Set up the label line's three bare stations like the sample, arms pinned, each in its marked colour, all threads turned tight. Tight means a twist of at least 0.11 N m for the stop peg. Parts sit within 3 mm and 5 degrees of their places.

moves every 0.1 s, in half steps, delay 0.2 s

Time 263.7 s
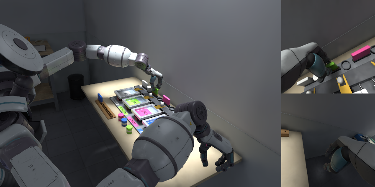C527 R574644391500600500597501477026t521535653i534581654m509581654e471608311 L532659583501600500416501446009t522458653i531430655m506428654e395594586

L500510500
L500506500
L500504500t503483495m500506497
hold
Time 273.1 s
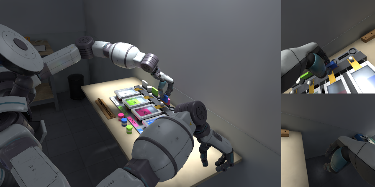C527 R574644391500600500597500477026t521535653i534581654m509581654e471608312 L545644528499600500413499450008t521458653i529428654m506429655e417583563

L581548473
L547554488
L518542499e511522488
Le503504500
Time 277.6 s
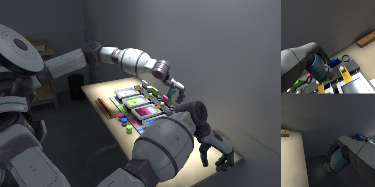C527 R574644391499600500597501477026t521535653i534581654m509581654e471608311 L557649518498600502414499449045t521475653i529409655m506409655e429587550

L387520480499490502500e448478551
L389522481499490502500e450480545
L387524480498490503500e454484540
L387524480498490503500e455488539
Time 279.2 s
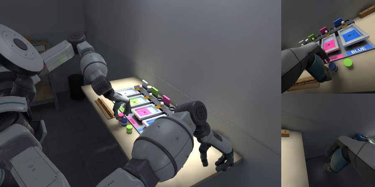C527 R574644391500600500597501477026t521535653i534581654m509581654e471608311 L477667504501600500429500430046t521475653i529409655m506409655e399579578

hold
hold
L512514501
L520526503501500498500
L520532503
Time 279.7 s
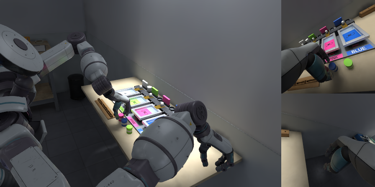C527 R574644391500600500597500477026t521535653i534581654m509581654e471608311 L477667504500600499429499429046t521475653i529409655m506409655e399579578

L513530503e512510494
L504528501e508512499
L500526500e507514500
L500516500
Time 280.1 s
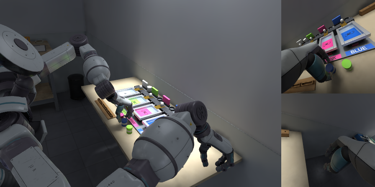C527 R574644391499600500597501477026t521535653i534581654m509581654e471608312 L481673505500600500429500429046t521475653i529409655m506409655e402582577

hold
hold
hold
Lt500498500i500501500m500502500
Lt500495500i500505500m500505500
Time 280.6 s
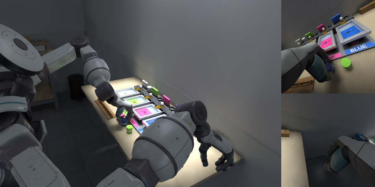C527 R574644391500600500597501477026t521535653i534581654m509581654e471608312 L481676505500600500429500429046t521475653i529409655m506409655e403584577

Lm500505500
Lt500496500i500505500m500505500
Lt500497500i500505500m500505500
Lt500497500i500505500m500505500
Lt500497500i500505500m500505500
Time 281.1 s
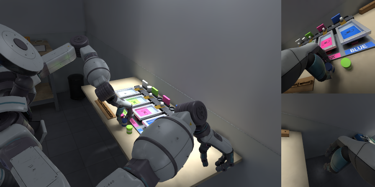C527 R574644391500600500597501477026t521535653i534581654m509581654e471608311 L481676504500600500429500429036t521470653i529414655m506414655e403584577

Lt500501500i500501500m500501500
Lt500495499i500503499m500501499
Lt501489497i500506498m500502498
L500498500t501485497i500508498m500504499
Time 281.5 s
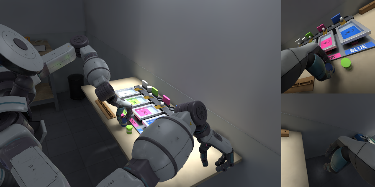C527 R574644391500600500597501477026t521535653i534581654m509581654e471608311 L481676504500600500429500429032t521470653i529418655m506418655e403584577

L500478500m500504499
L506456499i500509498m500505499
L526430499e493462490
L550418500e500454480
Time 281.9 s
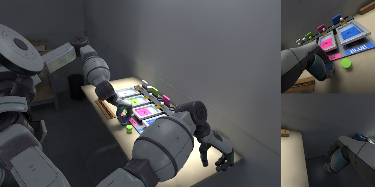C527 R574644391499600500597501477026t521535653i534581654m509581654e471608311 L481675504500600500429500429029t522467653i530418655m506418655e402583577

L574414499
L588426499
L598434500e535482461
L603440500e538482456
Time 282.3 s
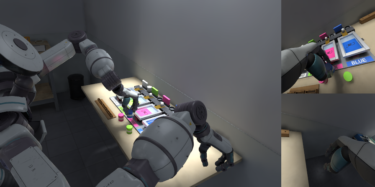C527 R574644391500600500597500477026t521535653i534581654m509581654e471608312 L492657504500600500429500429028t522468653i530419655m505419655e402576574

L607442498e542484452
L607446498e545494451
L608448500e547498448
L608450500e548498444
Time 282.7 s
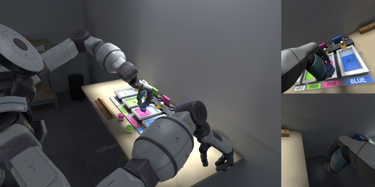C527 R574644391500600500597500477026t521535653i534581654m509581654e471608312 L513645504499600500429499429028t522468653i530419655m505419655e410572565

L611454499e553502437
L612460498e554508433
L616468500e560516425
L616478500e562524419
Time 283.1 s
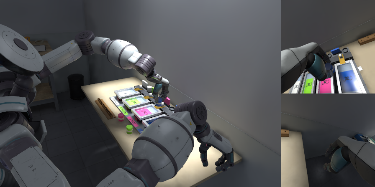C527 R574644391500600500597500477026t521535653i534581654m509581654e471608312 L535635504499600500429499429028t522468653i530419655m505419655e420572554

L618492500
L617508499e571570411
L607540498e569598417
L592572502e555598424
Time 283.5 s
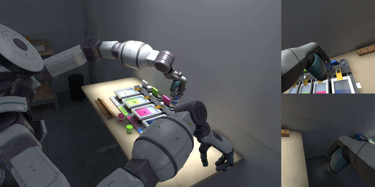C527 R574644391500600500597500477026t521535653i534581654m509581654e471608312 L555631504499600499429499429028t522468653i530419655m505419655e433577537

L566598503e540594448
L542604502e525582471
L520596500
L507570500
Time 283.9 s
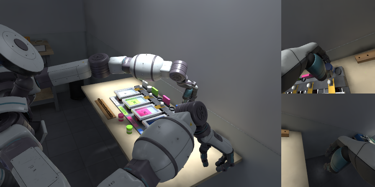C527 R574644391500600500597501477026t521535653i534581654m509581654e471609312 L574643504499600499429498429028t522468653i530419655m505419655e444596521

L500540500
hold
L500502500
hold
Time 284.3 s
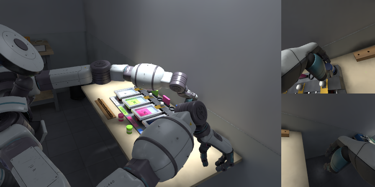C527 R574644391500600500597500477026t521535653i534581654m509581654e471609312 L576658504500600500429500429028t522468653i530419655m505419655e446605520

hold
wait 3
L499500502
hold
hold
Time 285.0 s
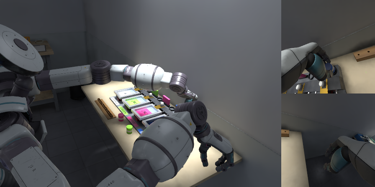C527 R574644391500600500597501477026t521535653i534581654m509581654e471609312 L576658504500600500429500429028t522468653i530419655m505419655e446606520

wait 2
L502504501
L502508501
L502512501502502501500
L502512501
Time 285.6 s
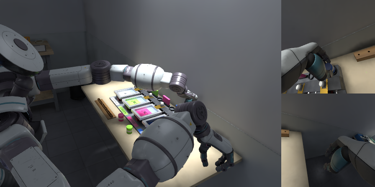C527 R574644391500600500597500477026t521535653i534581654m509581654e471609312 L576658505500600500429500429028t522468653i530419655m505419655e446606520

L502512501
L500512500
L500512500
L500510500
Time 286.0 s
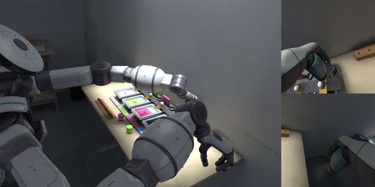C527 R574644391500600500597501477026t521535653i534581654m509581654e471609312 L576661505500600501429500430028t522468653i530419655m505419655e446607520

L500508500
L500508500
hold
hold
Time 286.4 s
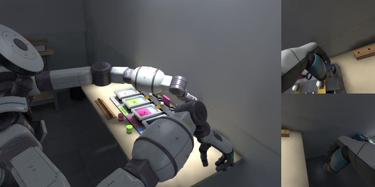C527 R574644391500600500597501477026t521535653i534581654m509581654e471609312 L576663505500600501429500430028t522468653i530419655m505419655e446608520

Lt500490497i500507498
Lt500496499i500503499m500502499
L500500500t500501500i500499500m500499500
hold
Li500499500m500499500
Lt500501500i500499500m500499500
Lt500502500i500497500m500497500
L500496500t500507500i500493500m500492500
L500484500i500493500m500492500
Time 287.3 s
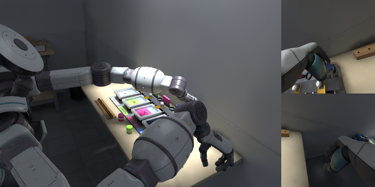C527 R574644391500600500597501477026t521535653i534581654m509581654e471609312 L576663505500600501429500430032t522470653i530417655m505417655e446609520

L499470502t500504500
L492454501t500501500e493472510
L478446503t500499500e487458527
L447444507e469454570
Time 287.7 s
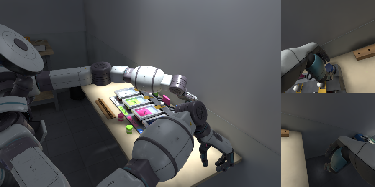C527 R574644391499600500597501477026t521535653i534581654m509581654e471609312 L576661505500600501429500430045t521476653i530410655m505409655e446607520

L416456511e454462603
L395470516e444470616
L388484515e439474610
L383498514e437484603
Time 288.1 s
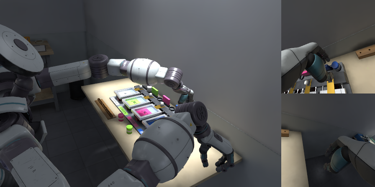C527 R574645390499600500597501477026t521535653i534581654m509581654e471609311 L567651506501600501429501430046t522475653i530409655m505408655e441599533

L385506513e436490594
L386508514e440492582
L386510514e440496575
L386516514e437498573
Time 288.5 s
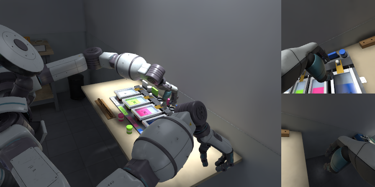C527 R574645391499600500597501477026t521535653i534581654m509581654e471609312 L544649509502600501429502430046t522475653i530409655m505408655e428595554

L386520514e439504567
L387518512e438500561
L386522514e438506558
L387520512498498503500e434502557
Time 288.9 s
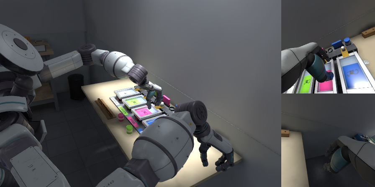C527 R574644391500600500597500477026t521535653i534581654m509581654e471608311 L521651512502600501429502430046t522475653i530409655m505408655e415594569

L386524514e433506555
L387526512e434508550
Re502502501 L389528514e438514546
L392534513e437514543
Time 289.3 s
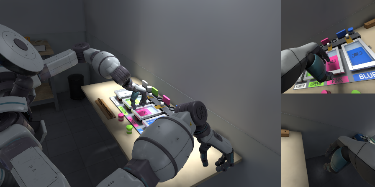C527 R574644391499600500597501477026t521535653i534581654m509581654e471609311 L499655514501600500429501429046t522475653i530409655m505408655e402595581

L403534512
L424544507
L454540505
L480528503
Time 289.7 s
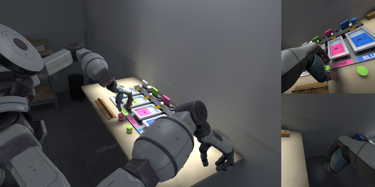C527 R574644391499600500597501477026t521535653i534581654m509581654e471609312 L477662517501600500429501429046t522475653i530409655m505408655e389598590

hold
hold
hold
hold
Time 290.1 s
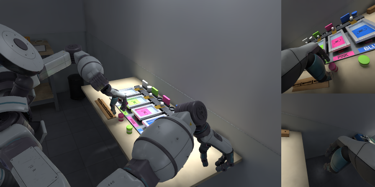C527 R574644391499600500597501477026t521535653i534581654m509581654e471609311 L471667517500600500429500429046t522475653i530409655m505408655e386602592

hold
L509512502
L519522502
L519530502
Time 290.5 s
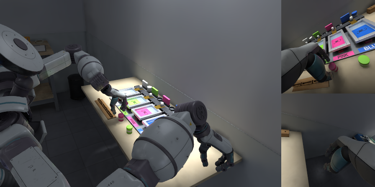C527 R574644391500600500597500477026t521535653i534581654m509581654e471609312 L471667517500600500429500429046t522475653i530409655m505408655e386602592

L513530503e506510499
L505530504
L500524500
L498518499
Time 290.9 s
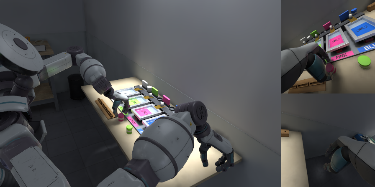C527 R574644391499600500597501477026t521535653i534581654m509581654e471608312 L474672518499600500429500429046t522475653i530409655m505408655e388604592

hold
hold
hold
Lt500499500i500502500m501502500
